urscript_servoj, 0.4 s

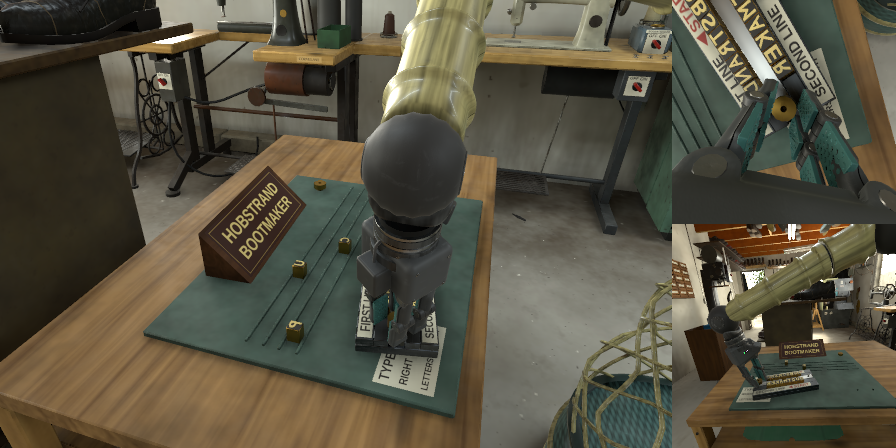R joints 106 -13 66 82 -72 -82 41, 620 301 59, 3 -29 -96, -73 65 -22, 25. Torso joints 499. Base. Camera 585 729 432, 22 -84 -50, -97 -25 0
servoj([1.8415, -0.2228, 1.1474, 1.4329, -1.2616, -1.4381, 0.7153])
rq_move(199)
set_torso([0.499])
set_base([0.000, 0.000, 0.0000])

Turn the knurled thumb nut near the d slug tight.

servoj([1.9090, -0.2543, 1.0749, 1.4369, -1.1738, -1.3651, 1.5432])
rq_move(205)
set_base([0.000, 0.000, -0.0005])
